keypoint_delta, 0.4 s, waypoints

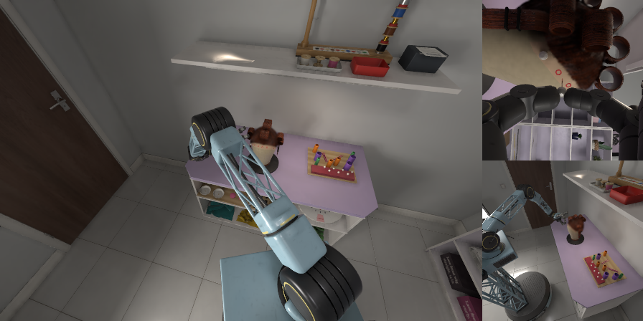R 14 736 782, 97 4 26, 5 -100 -1, 4, tips 0 -15 158, 30 102 174, 0 12 161, -30 94 176. Base. Camera 939, 0 74 67, 100 0 0

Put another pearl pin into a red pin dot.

R505502501500496502499505502t500506496i500507496m500490494r500500500 B500500499
